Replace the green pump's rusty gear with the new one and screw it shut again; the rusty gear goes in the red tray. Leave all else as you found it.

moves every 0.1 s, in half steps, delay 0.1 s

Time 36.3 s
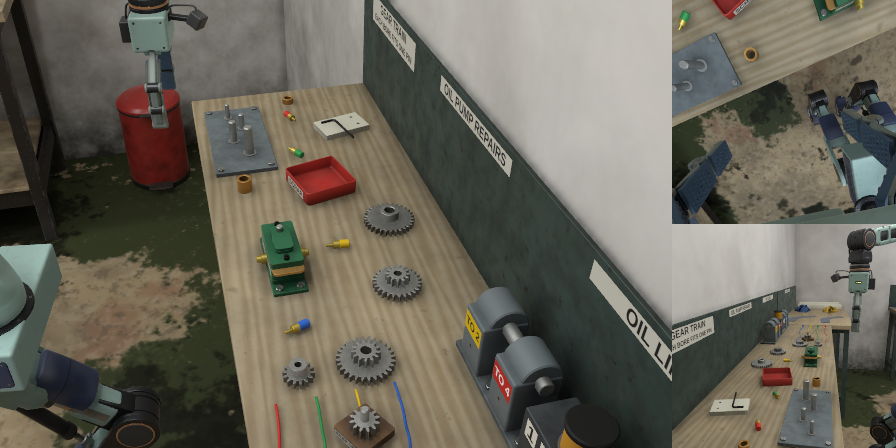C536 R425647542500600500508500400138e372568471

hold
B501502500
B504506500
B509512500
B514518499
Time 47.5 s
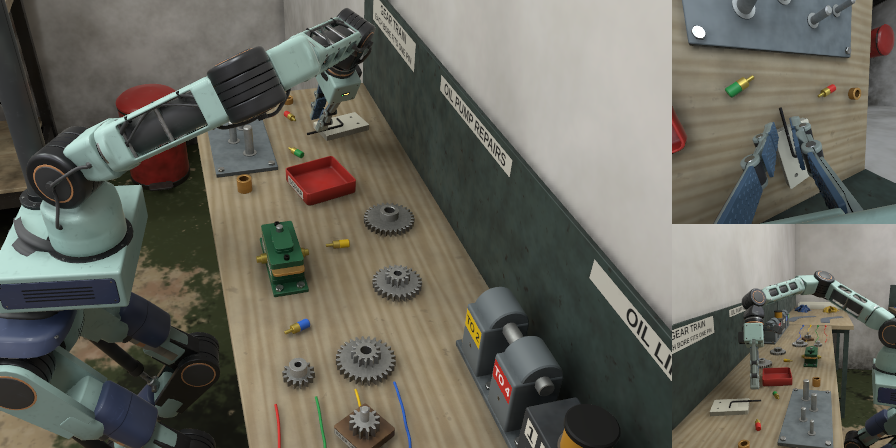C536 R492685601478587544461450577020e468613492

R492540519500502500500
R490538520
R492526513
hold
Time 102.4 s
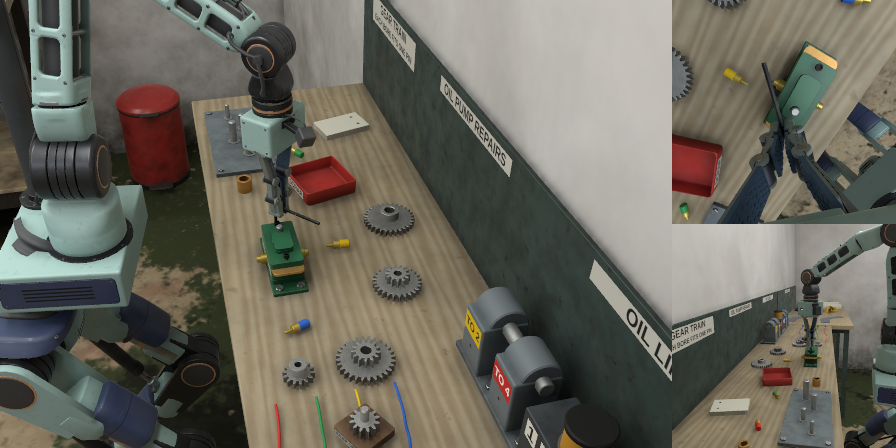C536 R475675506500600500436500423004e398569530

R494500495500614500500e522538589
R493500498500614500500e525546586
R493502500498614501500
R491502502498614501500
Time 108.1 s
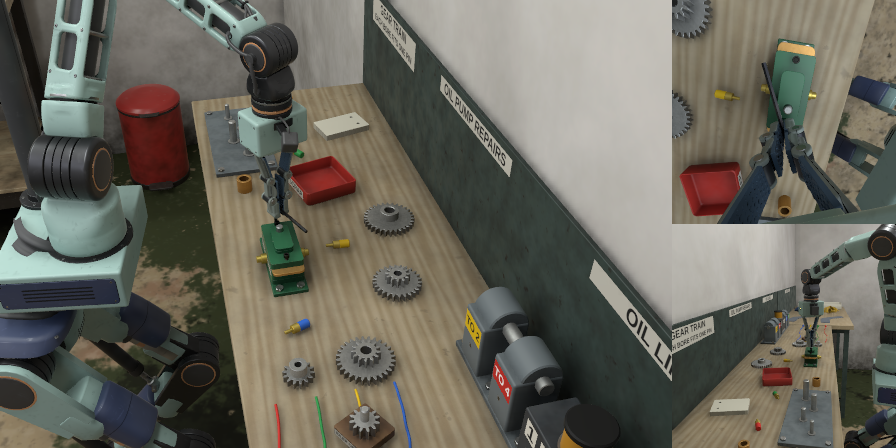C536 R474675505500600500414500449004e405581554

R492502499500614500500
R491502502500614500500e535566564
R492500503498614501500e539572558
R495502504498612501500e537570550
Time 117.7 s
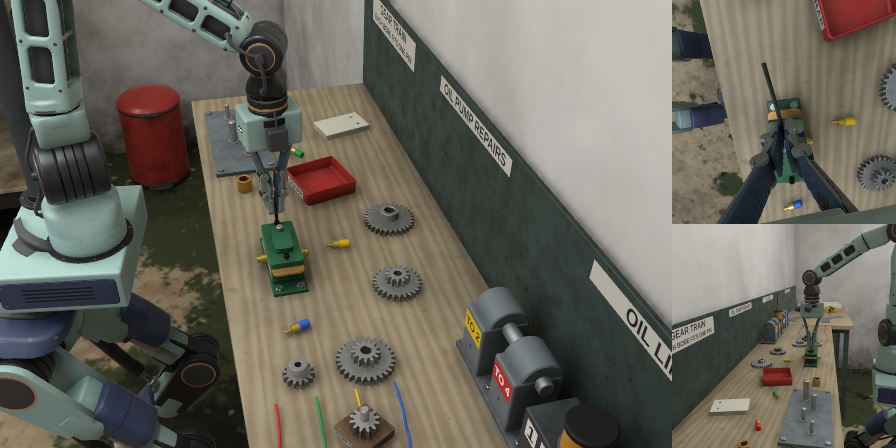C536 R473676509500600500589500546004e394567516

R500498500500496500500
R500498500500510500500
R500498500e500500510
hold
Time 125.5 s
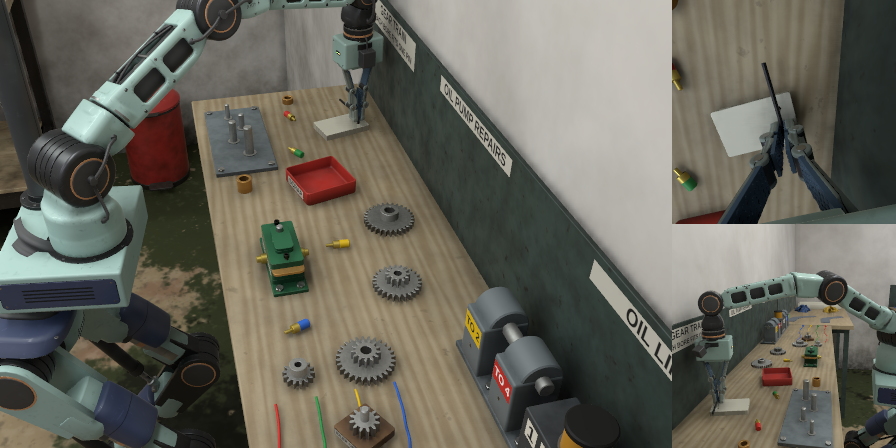C536 R513691620500600500589499545004e444613565

R500504500
R500506500
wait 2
R500506500498500501540
R500506500498500501540
R500504500500500500540
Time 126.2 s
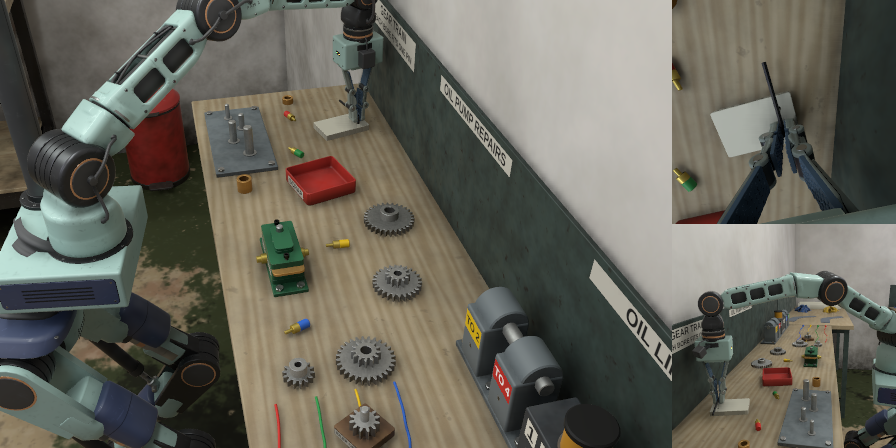C536 R513692619500600500589500545009e444613565

R500498500500500500536
hold
hold
hold
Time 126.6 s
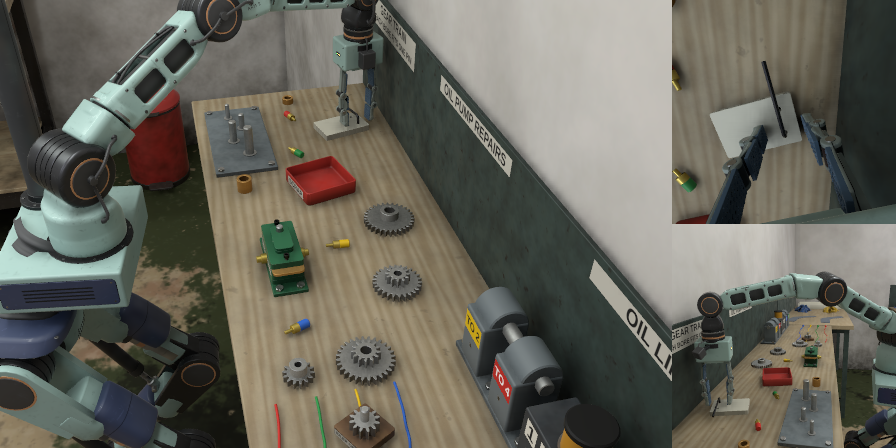C536 R513692620500600500589500545050e444614566

hold
R500488500
R500464500500502500500
R500442493500512500500
R495430484500526500500
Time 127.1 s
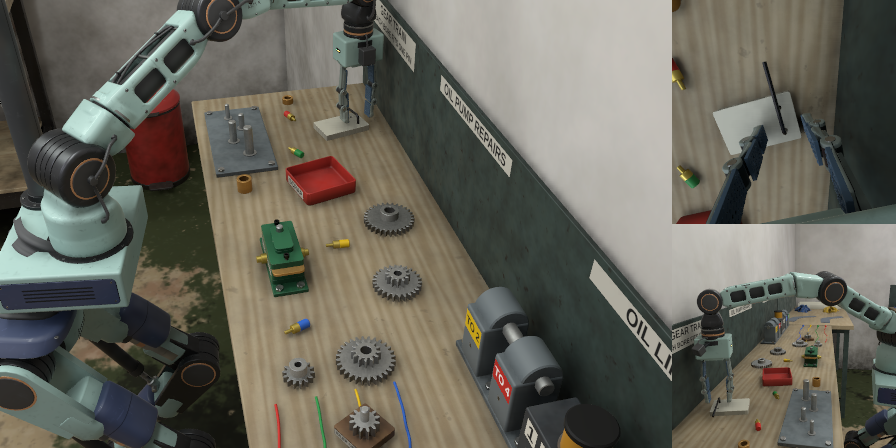C536 R513688620500600500590500544050e444613565

R490434463501540502500
R481448434501550502500
R476466411500562500500e443412460
R469484398500574500500e437418460
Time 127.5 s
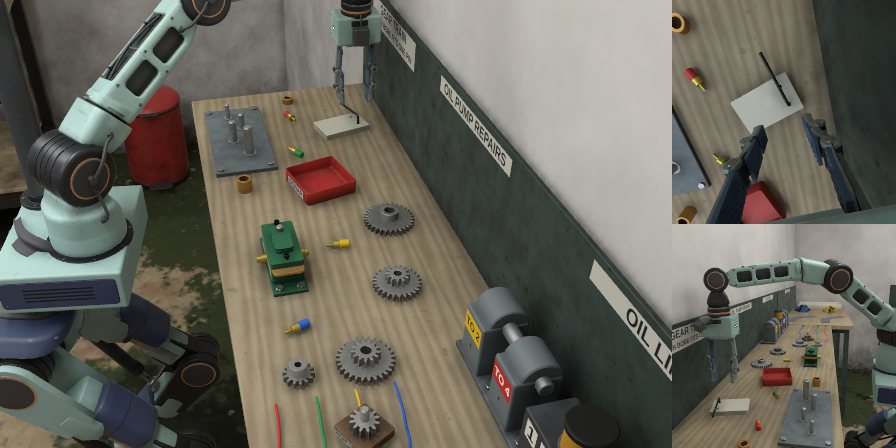C536 R511675611500600501598500517050e439601560

R467498390498584501500e439430456
R468502387498590501500e446442458
R468502391498592501500
R470500393497594502500
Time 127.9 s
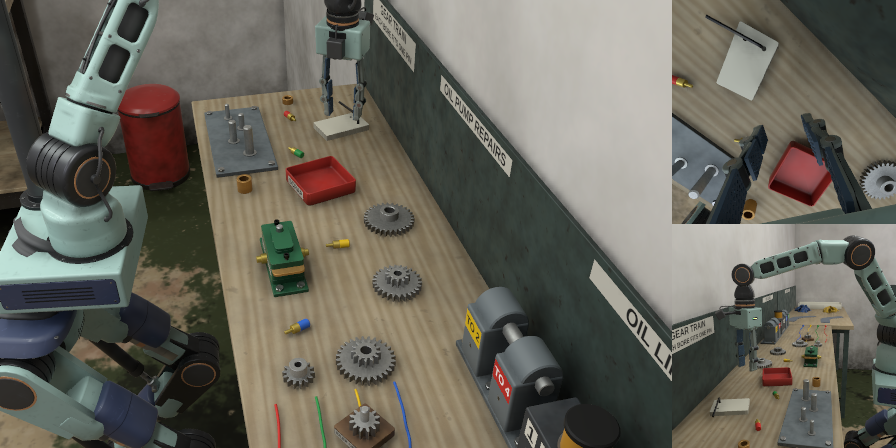C536 R504673588501600501590500456050e425585550

R471500394497594502500
R472502399498594501500
R469500398498596501500
R472500399500594503500e466478465
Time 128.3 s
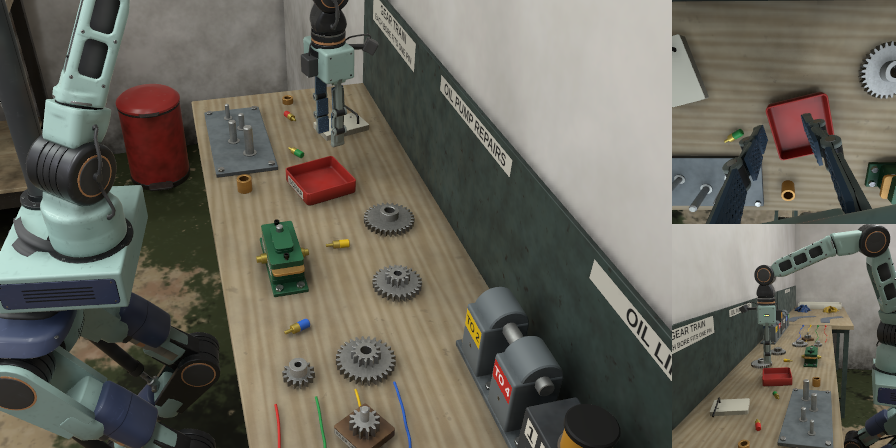C536 R497673564501600501539500408050e415576540

R472500399498592501500e469480466
R471500394498594501500e469480458
R468500391498594501500
R468500391498590501500
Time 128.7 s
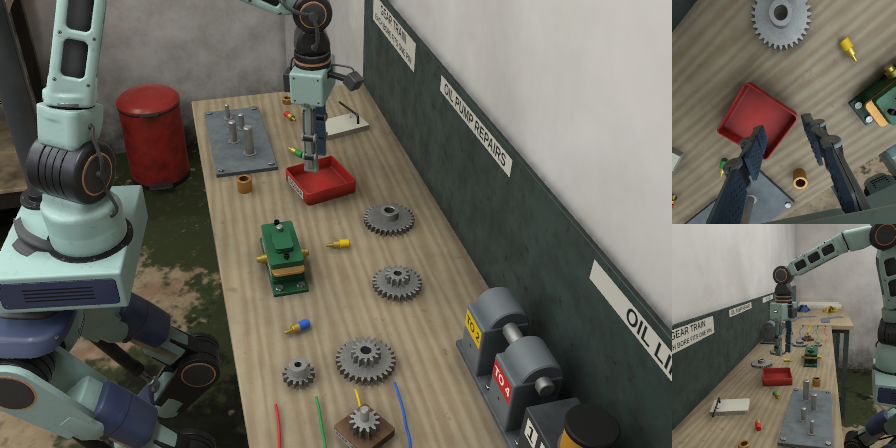C536 R490673541501600500467501405050e408571530

R469500388498586501500
R470500390500580500500
R470500390498570501500
R471498394498560501500
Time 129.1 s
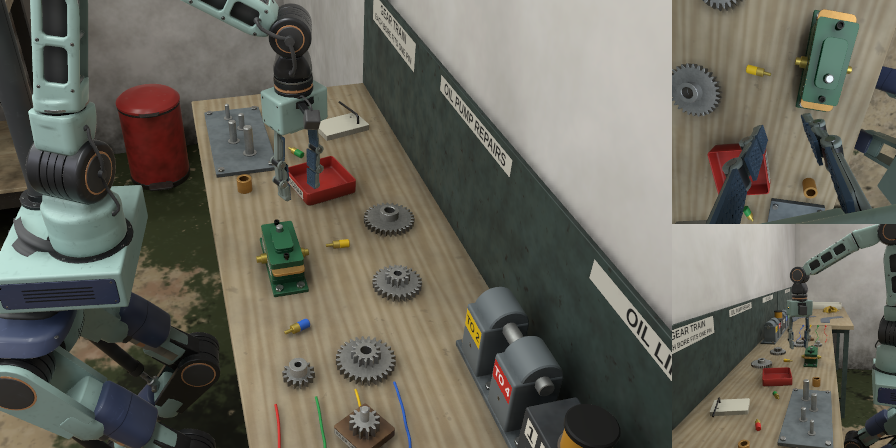C536 R483673517501600501416501446050e401567515

R474498409498546501500
R482500433498524501500
R490500463498510501500e490502470
R496500485e494500479
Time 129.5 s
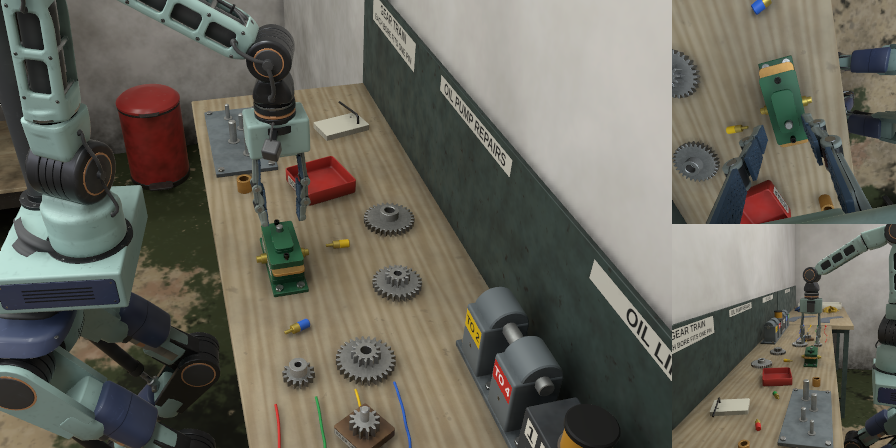C536 R477673497501600501403501477050e396567501

Re499500496
hold
hold
R501520502500498500496
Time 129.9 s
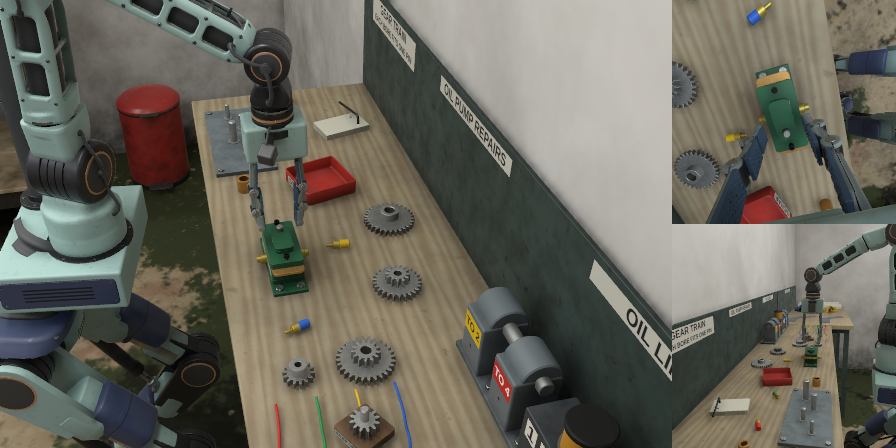C536 R476673495501600500402501478050e396567498

R502540503500498503500
R504540502
R502532499
R499518496
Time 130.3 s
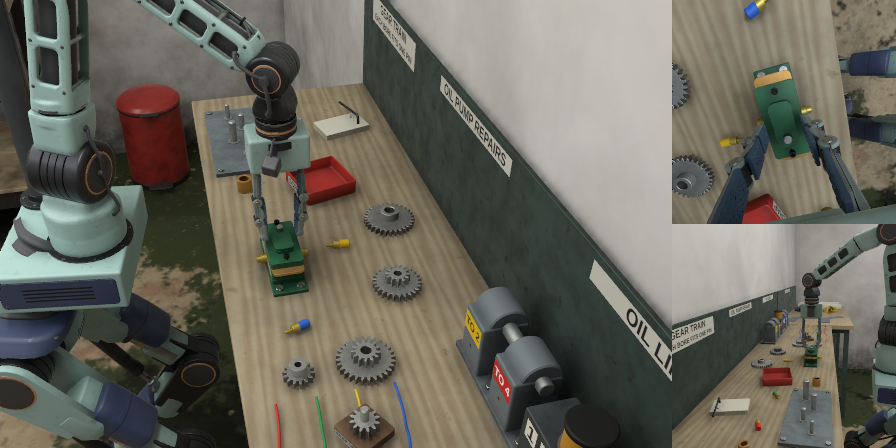C536 R477679496499600499403499477046e402568516

hold
hold
hold
R500500500499500498474
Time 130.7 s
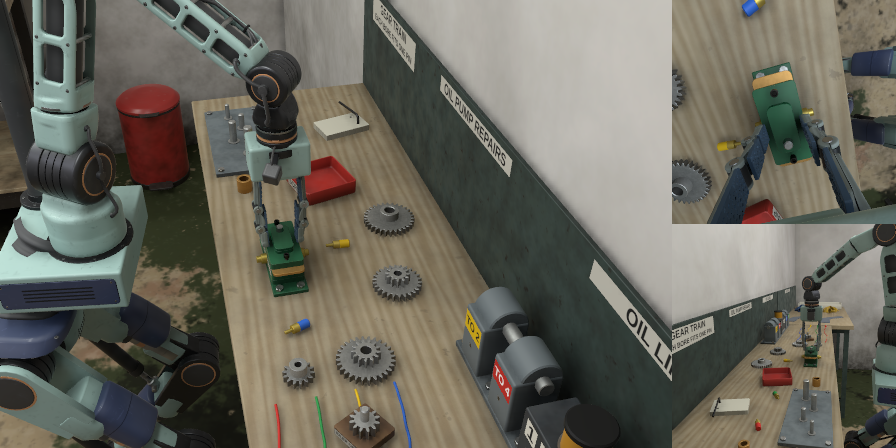C536 R477682495499600500403499477046e404568518

hold
hold
R500500500
hold
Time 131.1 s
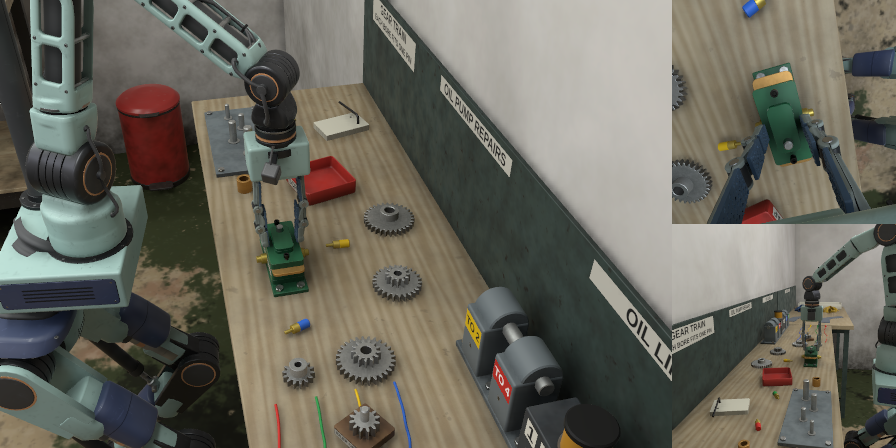C536 R477682495500600499403500477046e403568517

hold
hold
hold
hold
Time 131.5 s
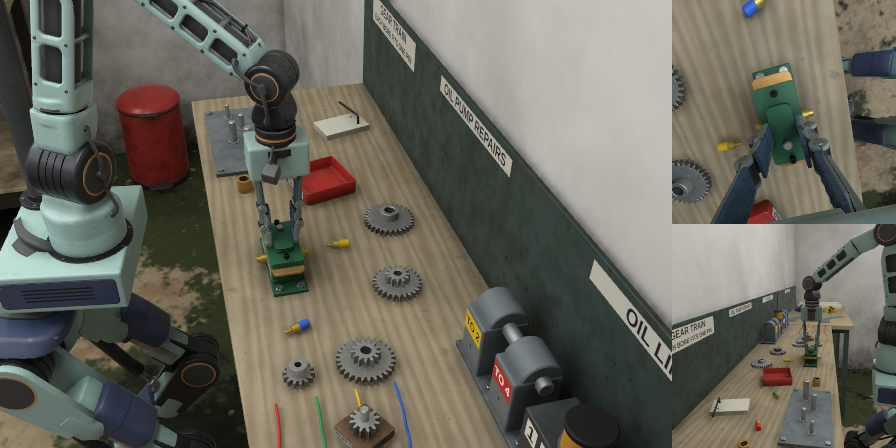C536 R476682495500600499403500477031e403568517

R500494500
R500490500
R500486500
R502488499
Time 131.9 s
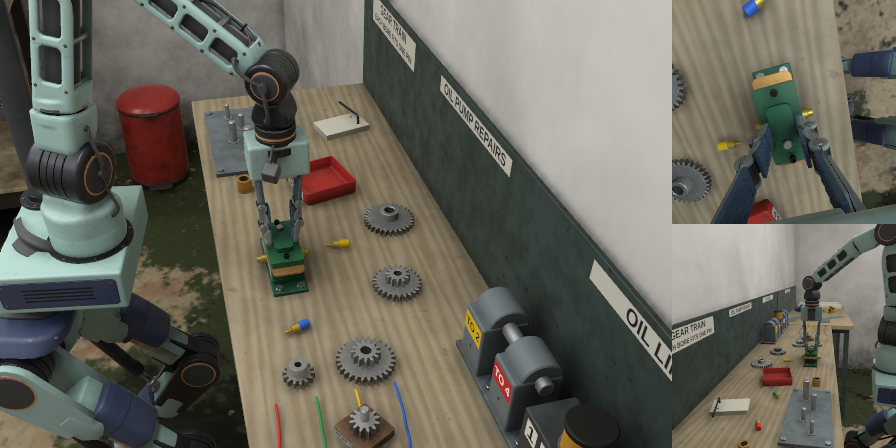C536 R476681496500600499403500477031e402568516

R502490499
R500488500
hold
hold
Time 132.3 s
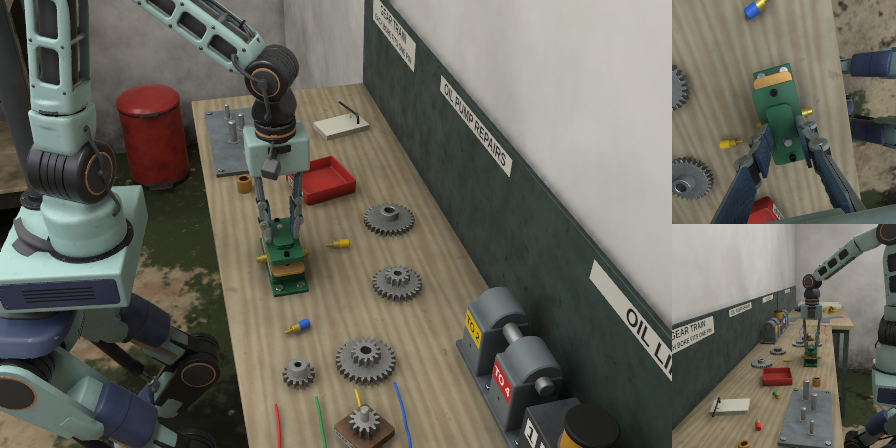C536 R476679495500600499403500477031e401567514

hold
R500494500
hold
hold
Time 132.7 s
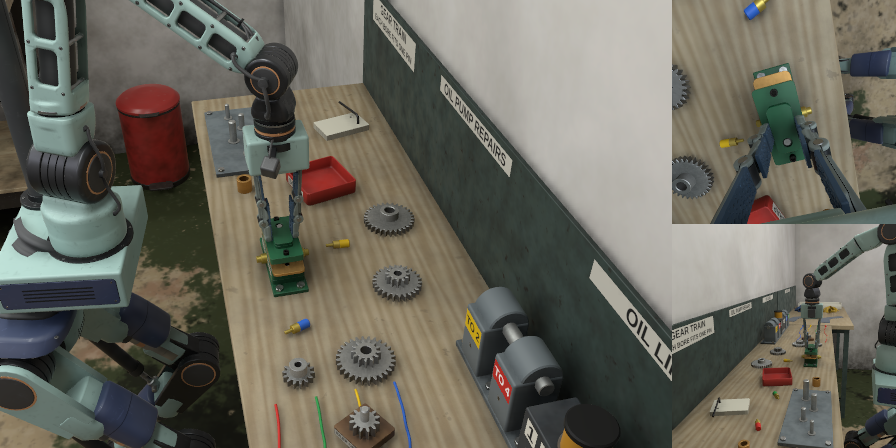C536 R476679495500600499403500477031e401567513

hold
hold
R503492500
R503490500
R500486500
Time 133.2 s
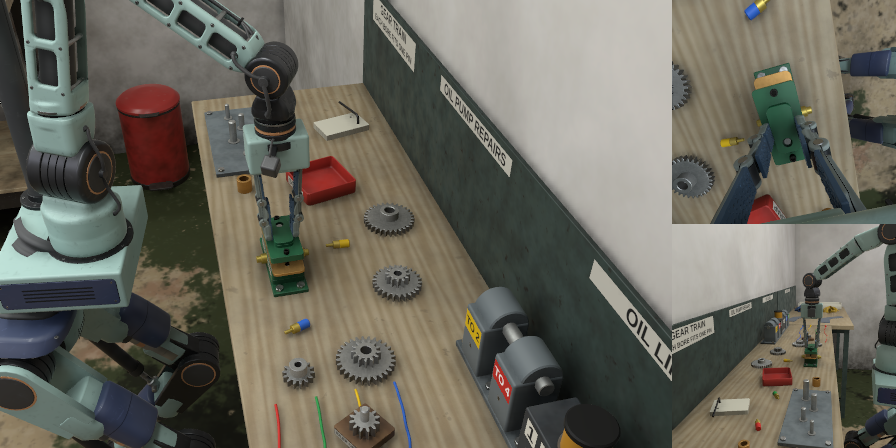C536 R477678496500600499403500477031e401567512

R500472500
R500456503503500500500e475498424
R496448515e474502435
R491450534e472506439
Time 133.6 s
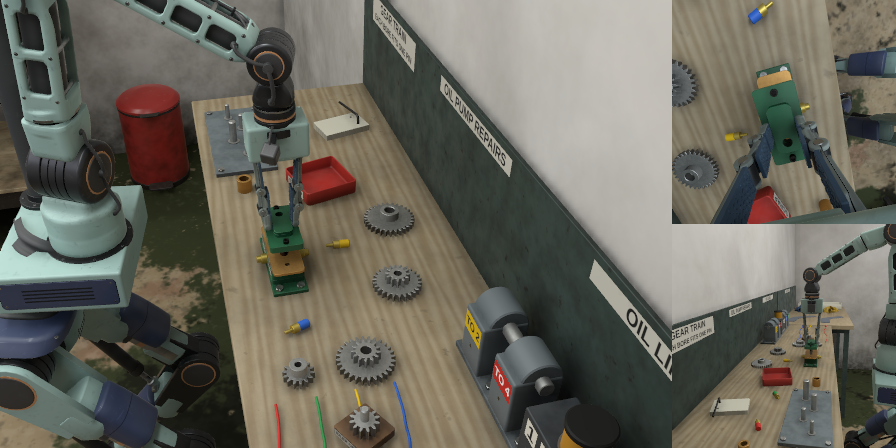C536 R477672496500600500403500478031e397567501

R484468565e479506458
R476488591e491502484
R474498605e500500503
R474504605e508498514
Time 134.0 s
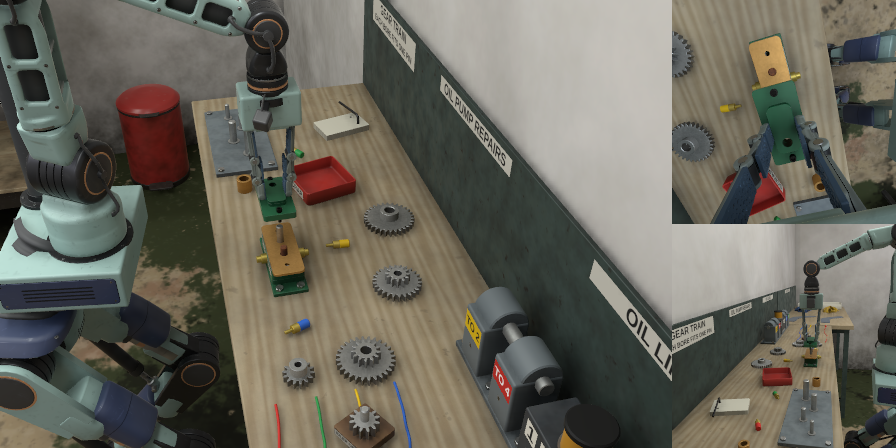C536 R473667512500600499403500478031e392567493

R475520594e513498528
R480538580e517496542
R486558558e520498557
R491570534500500500500e522500569
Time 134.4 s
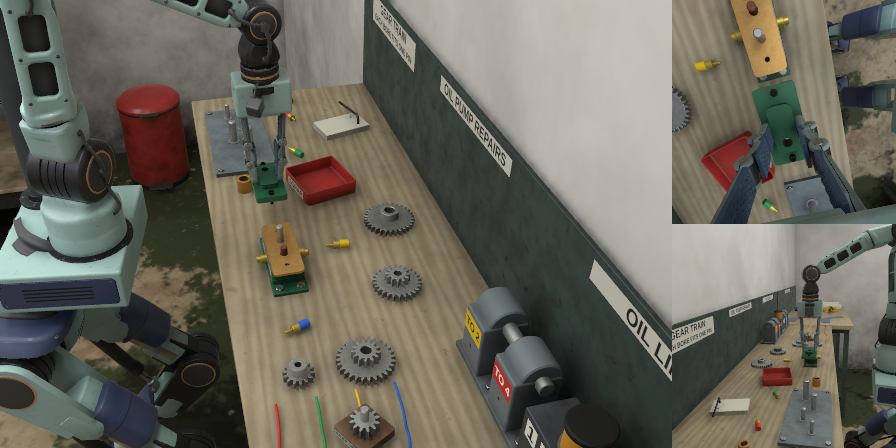C536 R468674532500600500403500477031e394567499

R495574514
R500564503
R500544500e517506552
R500526500e510506540
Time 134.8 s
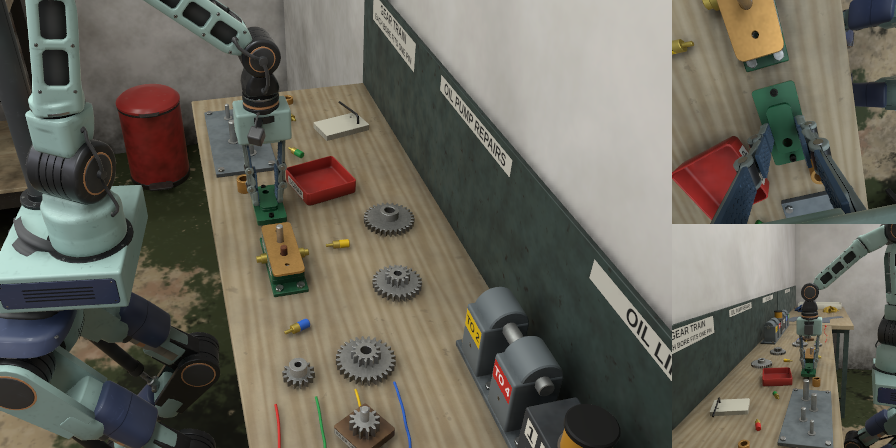C536 R467690535500600500403499477031e399567513

R500510500e505504516
R502500496500500500500e503502500
R500498497e502502499
Re502502499
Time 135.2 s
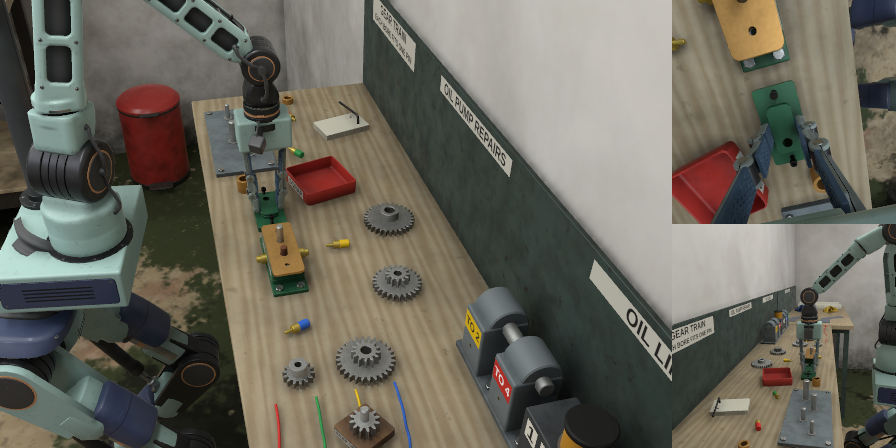C536 R468692535500600500403499477031e401567519

hold
R500502500500500500534
hold
hold
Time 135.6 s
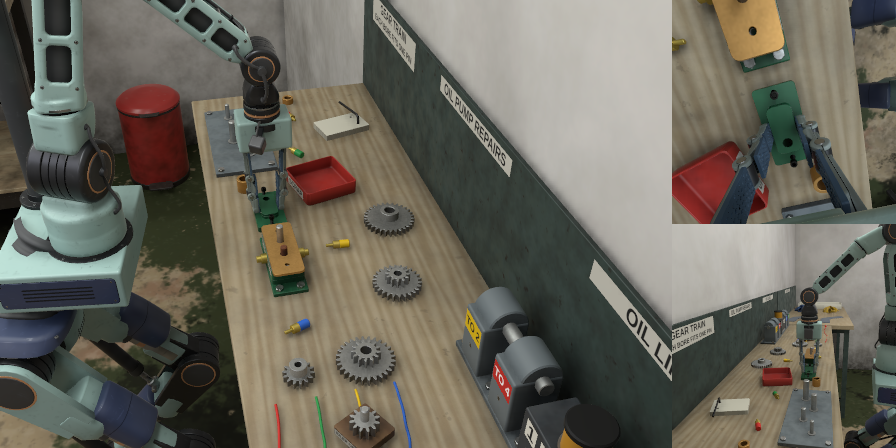C536 R468692534500600500403500477038e401568519

hold
hold
hold
R500496500
